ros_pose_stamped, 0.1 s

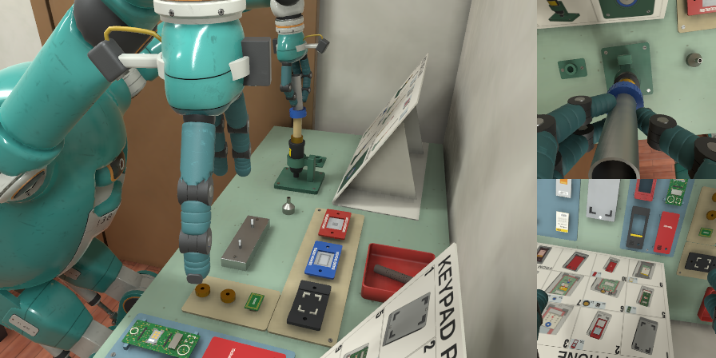R 491 -490 357, 0 0 -100, 0 100 0, 126, tips 0 -75 146, 12 74 147, -12 74 147. L 538 171 221, 10 0 -99, -38 -92 -4, 13, tips 0 14 145, 12 -16 146, -12 -16 146. Base. Camera 563 -793 552, -8 87 -49, 100 9 -1
right_pose: {position: {x: 0.4910, y: -0.4896, z: 0.3569}, orientation: {x: 0.000, y: 1.000, z: 0.000, w: 0.000}}
right_gripper: {position: 0.1261}
right_thumb: {thumb_x: 0.0000, thumb_y: -0.0749, thumb_z: 0.1456}
right_index: {index_x: 0.0115, index_y: 0.0737, index_z: 0.1467}
right_middle: {middle_x: -0.0115, middle_y: 0.0736, middle_z: 0.1467}
left_pose: {position: {x: 0.5380, y: 0.1709, z: 0.2213}, orientation: {x: -0.979, y: 0.196, z: -0.050, w: 0.012}}
left_gripper: {position: 0.0131}
left_thumb: {thumb_x: 0.0000, thumb_y: 0.0142, thumb_z: 0.1447}
left_index: {index_x: 0.0115, index_y: -0.0163, index_z: 0.1460}
left_middle: {middle_x: -0.0115, middle_y: -0.0156, middle_z: 0.1465}
base: {forward: 0.0000, left: 0.0000, turn_left: 0.000}

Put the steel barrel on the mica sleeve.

right_pose: {position: {x: 0.4911, y: -0.4897, z: 0.3569}, orientation: {x: 0.000, y: 1.000, z: 0.000, w: 0.000}}
left_pose: {position: {x: 0.5360, y: 0.1717, z: 0.2193}, orientation: {x: -0.979, y: 0.196, z: -0.051, w: 0.012}}
left_gripper: {position: 0.0000}
left_thumb: {thumb_x: 0.0000, thumb_y: -0.0032, thumb_z: 0.1366}
left_index: {index_x: 0.0115, index_y: -0.0013, index_z: 0.1399}
left_middle: {middle_x: -0.0115, middle_y: 0.0006, middle_z: 0.1403}
base: {forward: -0.0001, left: 0.0001, turn_left: 0.000}
